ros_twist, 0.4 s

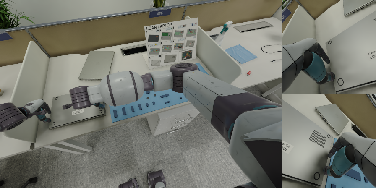R 576 115 795, -9 -15 -98, 99 -14 -7, 20, tips 21 30 154, 22 86 155, 9 54 93. L 578 428 794, -6 8 -99, -99 -13 5, 20, tips 21 -30 153, 22 -86 155, 9 -54 93. Base. Head -17 58. Camera 179 -20 1435, 51 -15 -85, -29 -96 0

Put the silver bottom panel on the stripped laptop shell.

right_twist: {linear: {x: 0.000, y: 0.001, z: -0.004}, angular: {x: 0.00, y: -0.01, z: 0.00}}
right_gripper: {position: 0.019}
right_thumb: {thumb_x: 0.000, thumb_y: 0.000, thumb_z: 0.000}
right_index: {index_x: 0.000, index_y: 0.003, index_z: 0.001}
right_middle: {middle_x: 0.000, middle_y: 0.000, middle_z: 0.000}
left_twist: {linear: {x: 0.001, y: -0.001, z: -0.005}, angular: {x: 0.00, y: 0.00, z: 0.00}}
left_gripper: {position: 0.018}
left_thumb: {thumb_x: 0.000, thumb_y: 0.000, thumb_z: 0.000}
left_index: {index_x: 0.000, index_y: 0.000, index_z: 0.000}
left_middle: {middle_x: 0.000, middle_y: 0.000, middle_z: 0.000}
cmd_vel: {linear: {x: 0.000, y: 0.000}, angular: {z: 0.000}}
head: {pan: 0.00, tilt: 0.00}
